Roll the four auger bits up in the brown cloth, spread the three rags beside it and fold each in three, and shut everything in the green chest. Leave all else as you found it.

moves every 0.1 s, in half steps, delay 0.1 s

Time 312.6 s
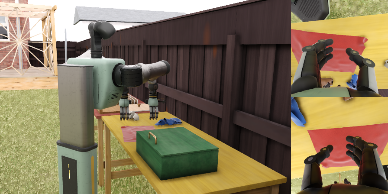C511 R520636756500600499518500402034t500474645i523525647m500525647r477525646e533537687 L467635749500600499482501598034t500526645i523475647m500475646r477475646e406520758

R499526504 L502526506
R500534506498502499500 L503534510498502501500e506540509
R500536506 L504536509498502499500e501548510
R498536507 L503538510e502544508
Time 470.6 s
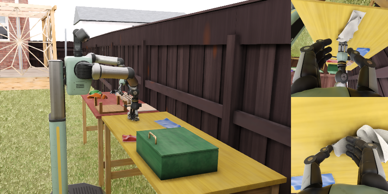C511 R482659827500600500466500594030t500475645i523523647m500523647r477523646e472554761 L458611874515591460594500534041t500530645i523472647m500472647r477472647e373531905

R498498501t500505500i500495500m500495500r500495500
R498500501t500505500i500495500m500495500r500495500
Rt500505500i500495500m500495500r500495500
R496498499t500505500i500495500m500495500r500495500
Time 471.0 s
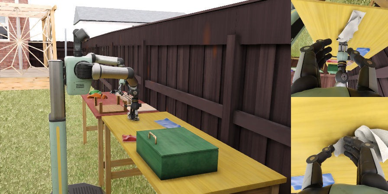C511 R482659828500600500466500594019t500480645i523517647m500517647r477517646e471554761 L458611874515591460594500534041t500530645i523472647m500472647r477472647e373531905

R498498499t500505500i500495500m500495500r500495500
R498498501t500505500i500495500m500495500r500495500
Rt500505500i500495500m500495500r500495500
R498498499t500505500i500495500m500495500r500495500
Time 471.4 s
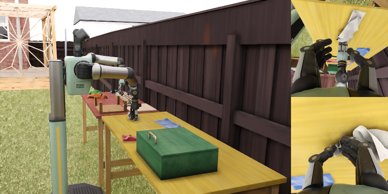C511 R482659828500600500466500594009t500486645i523512647m500512647r477512647e471554762 L458611874515591460594500534041t500530645i523472647m500472647r477472647e373531905

R498498499t500505500i500495500m500495500r500495500
Rt500505500i500495500m500494500r500495500
R498500499t500505500i500495500m500494500r500495500
Rt500506500i500495500m500493499r500494500
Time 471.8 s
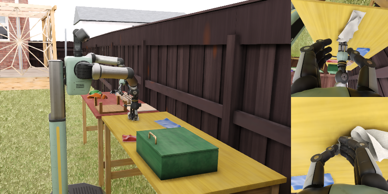C511 R482658829500600500466500594002t500489646i523506647m500509648r477507647e471554762 L458610874515591460594500534041t500530645i523472647m500472647r477472647e373531905

Rt500501499i500495500m500492499r500494500
Rt500503498i500498499m500496498r500496499
Rt500508497i500498499m500493497
Rt500512496i500497499m500493497r500497498
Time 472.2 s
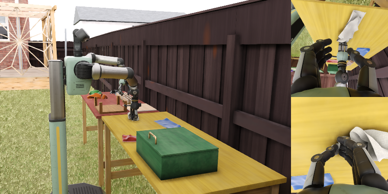C511 R482659829500600500466500594001t500488646i523502646m500507648r477503647e471554762 L458611874515591460594500534041t500530645i523472647m500472647r477472647e373531905

Rt500512496i500497499m500492497r500497498
hold
hold
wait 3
R499492496 L498500494498500501500
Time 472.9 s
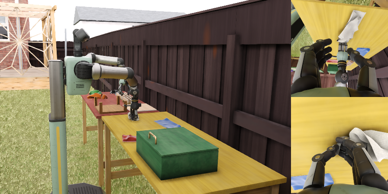C511 R482659829500600500466500594000t500490646i523499645m500508648r477502646e471554762 L458611874515591460594500534041t500530645i523472647m500472647r477472647e373531905

R499484496 L498500492498500499500
R499480496 L500502492498500499500
R497480497 L498502492496500499500
R498480499 L498502492496500499500
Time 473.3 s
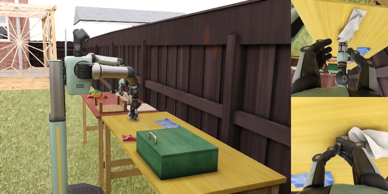C511 R482655829500600500466500594000t500491646i523499645m500509649r477502646e471552762 L458611873515589458594500534041t500530645i523472647m500472647r477472647e373532905

R499480498 L498500492498500499500
R499478496 L498500492498500499500
R499476496 L498502492497500497500
R498474494 L498502492497500497500
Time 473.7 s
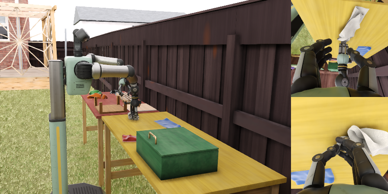C511 R482651829500600500466500594000t500491646i523499645m500509649r477501645e472550761 L458612872516588456594500534041t500530645i523472647m500472647r477472647e372533905

R498472494 L498500492496500499500
R498468494 L498500492
R498468492 L500502492498500499500
R500468492 L500502492496500499500
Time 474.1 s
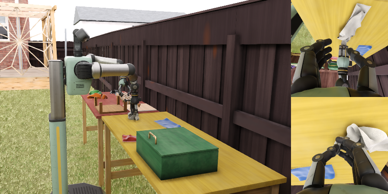C511 R482645828500600500466500594000t500491646i523499645m500509649r477501645e474546759 L458613871517587454594500534041t500530645i523472647m500472647r477472647e371533905

R500466492 L498502492496500499500
R498468492 L498500492498500499500
R498466492 L498502492498500499500
R498466492e495468503 L498502492498500499500
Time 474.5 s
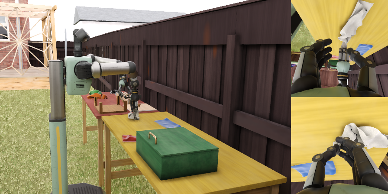C511 R482638827501600500466500594000t500491646i523499645m500509649r477501645e475542757 L458613870517585451594500534041t500530645i523472647m500472647r477472647e371534905

R500466492e493460504 L498502492496500499500e501500502
R498466492e496468501 L498500492495500497500
R498464492e499474496 L498500494
R499462490e497470497 L498502492498500499500
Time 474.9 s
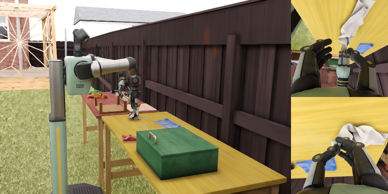C511 R482631826501600500466500594000t500491646i523499645m500509649r477501645e475534756 L458614869518584449594500534041t500530645i523472647m500472647r477472647e370535905

R503460487e496460493 L500500492496500499500
R502456485 L500500492
R500454484 L498502492498498499500
R500456484e496464491 L498502492498498499500
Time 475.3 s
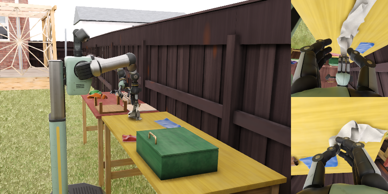C511 R483622823501600500466500594000t500491646i523499645m500509649r477501645e475526753 L458615868519582447594500534041t500530645i523472647m500472647r477472647e370536906

R500454484e492458492 L498502492496500499500
R500454485e492464494 L498500492
R500454485 L498502492498500499500
R502456483 L498502492497500497500
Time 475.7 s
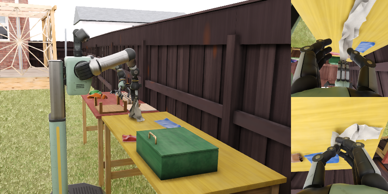C511 R483612821501600500466500594000t500491646i523499645m500509649r477501645e474517749 L458615866520581445594500534041t500530645i523472647m500472647r477472647e369536906

R502454483e492468492 L498502492495500497500
R500454485e484458494 L498500492
R500454485498500501500e484462494 L498500492498500499500
R500456484e490474492 L498502492496500499500
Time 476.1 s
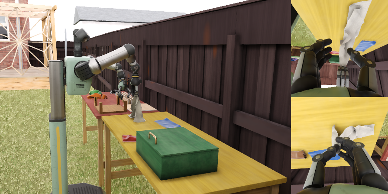C511 R483603818500600500466500594000t500491646i523499645m500509649r477501645e472509746 L458616865521579443594500534041t500530645i523472647m500472647r477472647e368537906

R502454485e493476487 L498502492496500499500
R502456485e487468489 L500502492498500499500
R502454483e481462491 L500500492498500499500
R500454484e483466490 L498502492498500499500
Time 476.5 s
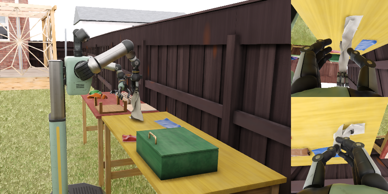C511 R484593815500600500466500594000t500491646i523499645m500509649r477501645e469502743 L458617864521577440594500534041t500530645i523472647m500472647r477472647e368538906

R500454485e487476491 L496502493496500499500
R500456485e487478491 L498502492496500499500
R500456485 L500502494498500499500
R500454485 L498500492498500499500
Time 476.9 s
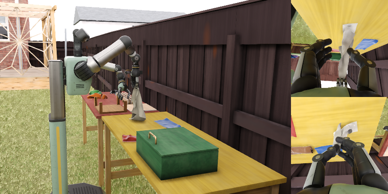C511 R485584813500600499466501594000t500491646i523499645m500509649r477501645e467496740 L458618863522575438594501534041t500530645i523472647m500472647r477472647e368539906

R500456485e483476492 L498500492498500499500
R499472488e487482497 L498500494498500499500
Re492494502
hold
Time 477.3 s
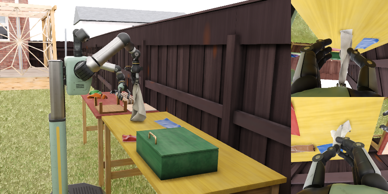C511 R485578811500600500466501594000t500491646i523499645m500509649r477501645e464492738 L458618862522574437594500534041t500530645i523472647m500472647r477472647e368540906

hold
hold
hold
hold
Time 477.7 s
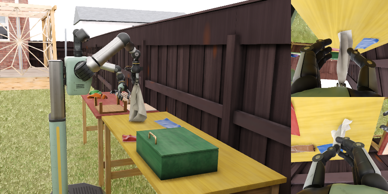C511 R485578811500600499466501594000t500491646i523499645m500509649r477501645e464492738 L458618862522574437594501534041t500530645i523472647m500472647r477472647e367540906

R499496496
R499492498e499494504 Le504494501
R498486499e501488504 Le506488500
R497478497e501482504 Le508484500
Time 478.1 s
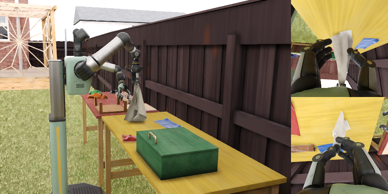C511 R485576811500600499466501594000t500491646i523499645m500509649r477501645e464490738 L458618862522574437594500534041t500530645i523472647m500472647r477472647e368538906

R499474496e501478504 L497500497e510482499
R499470496e499472504 Le512478499
R497466497e499468504 Le514474498
R497462497e501466504 Le515474500
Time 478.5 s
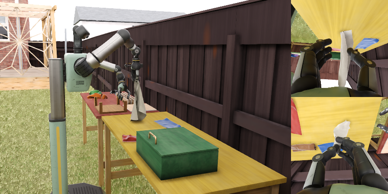C511 R485570811500600499466501594000t500491646i523499645m500509649r477501645e464484738 L458618862522574437594501534041t500530645i523472647m500472647r477472647e369534906

R499458496e501462504 Le516472500
R499458496e499462504 Le516470500
R497456497e499462504 Le516472498
R497456497e499460504 Le516472498
